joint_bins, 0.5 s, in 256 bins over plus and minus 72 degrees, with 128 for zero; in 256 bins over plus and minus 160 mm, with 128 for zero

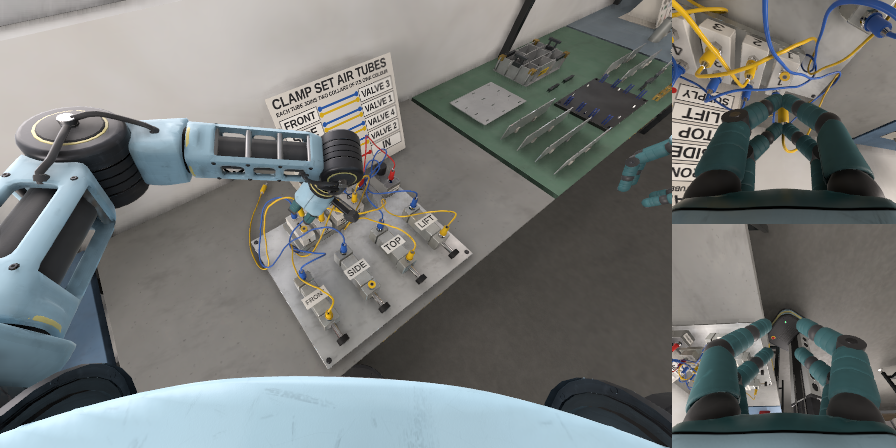R joints 104 75 -98 66 -83 102 -43, 444 -546 286, -8 12 -99, -83 -56 0, 25, tips 19 -20 131, 19 21 131, -19 20 131, -19 -21 131. L joints 87 17 -102 97 -110 96 -131, 467 77 168, 22 35 -91, -85 53 0, 0, tips 19 4 132, 19 -7 133, -19 -8 132, -19 5 132. Torso joints 805. Base. Head 2 57. Camera 123 -1 651, 54 2 -84, 3 -100 0

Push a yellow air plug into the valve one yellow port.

128 128 128 128 128 128 128 56 128 128 128 128 128 128 128 128 128 128 128 128 126 127 126 127 126 126 129 1 128 128 128 128 127 129 128 127 129 128 129 128 128 128 128 128 128 128
